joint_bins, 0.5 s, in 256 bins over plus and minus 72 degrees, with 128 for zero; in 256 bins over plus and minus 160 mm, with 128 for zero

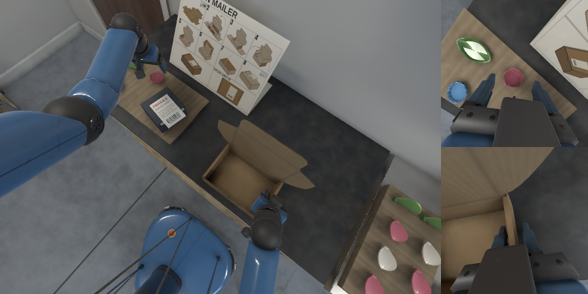R joints -22 -8 94 -14 -55 26, 481 -98 28, 55 2 -83, 3 -100 0, 34. L joints 33 35 50 1 -70 -2, 593 544 83, 22 13 -97, 51 -86 0, 80. Torso joints 845. Base. Camera 310 33 726, 28 16 -95, 62 -79 5

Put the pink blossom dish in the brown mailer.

122 115 160 127 108 129 93 128 130 121 128 133 129 217 128 128 128 128
